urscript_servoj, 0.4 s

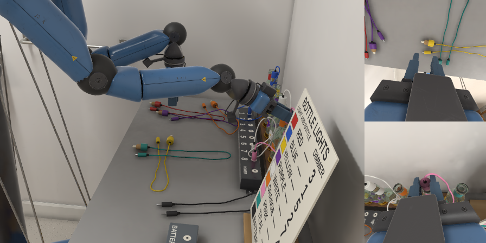R joints -24 32 59 -23 -32 26, 769 37 225, 86 16 -48, 18 -98 0, 23. L joints 6 0 113 0 -113 -6, 420 250 157, 0 0 -100, 0 -100 0, 30. Torso joints 767. Base. Camera 582 -996 675, -9 90 -43, 99 12 3
servoj([-0.4139, 0.5614, 1.0228, -0.3963, -0.5590, 0.4565]) # right
rq_move(192) # right
servoj([0.1024, -0.0029, 1.9808, 0.0025, -1.9782, -0.1006]) # left
rq_move(174) # left
set_torso([0.767])
set_base([0.000, 0.000, 0.0000])

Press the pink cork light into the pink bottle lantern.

servoj([-0.4130, 0.5647, 1.0065, -0.3950, -0.5604, 0.4529]) # right
rq_move(255) # right
servoj([0.1024, -0.0011, 1.9787, 0.0025, -1.9786, -0.1006]) # left
set_base([0.000, 0.000, 0.0003])
